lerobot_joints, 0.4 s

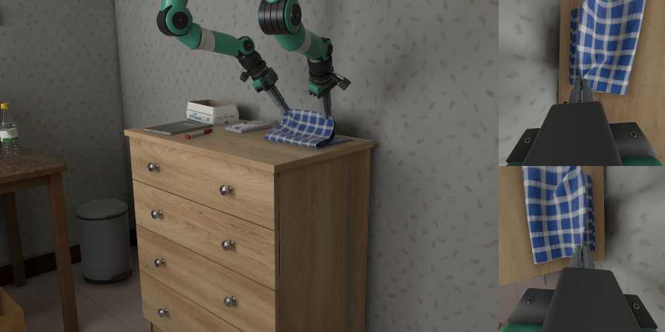R joints -16 -14 92 10 -44 -74, 292 -83 254, 49 27 -83, 87 -15 47, 2. L joints -13 -15 93 12 -45 -79, 292 95 254, 50 -27 -83, -87 -15 -47, 3. Torso joints 536. Base. Camera -955 -1108 500, 65 72 -25, 74 -67 -2
{"right_j1.pos": -16.4, "right_j2.pos": -14.4, "right_j3.pos": 92.1, "right_j4.pos": 10.0, "right_j5.pos": -44.4, "right_j6.pos": -73.9, "right_grip.pos": 3, "left_j1.pos": -12.9, "left_j2.pos": -15.2, "left_j3.pos": 92.8, "left_j4.pos": 12.4, "left_j5.pos": -45.0, "left_j6.pos": -78.7, "left_grip.pos": 4, "t1.pos": 535.5, "forward.pos": 0.0, "left.pos": 0.0, "turn_left.pos": 0.0}

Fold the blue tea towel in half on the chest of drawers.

{"right_j1.pos": -10.5, "right_j2.pos": 3.6, "right_j3.pos": 67.1, "right_j4.pos": 17.0, "right_j5.pos": -46.3, "right_j6.pos": -84.9, "right_grip.pos": 4, "left_j1.pos": -7.4, "left_j2.pos": 3.2, "left_j3.pos": 67.7, "left_j4.pos": 18.4, "left_j5.pos": -47.3, "left_j6.pos": -88.6, "left_grip.pos": 4, "t1.pos": 535.6, "forward.pos": -0.1, "left.pos": -0.1, "turn_left.pos": 0.0}
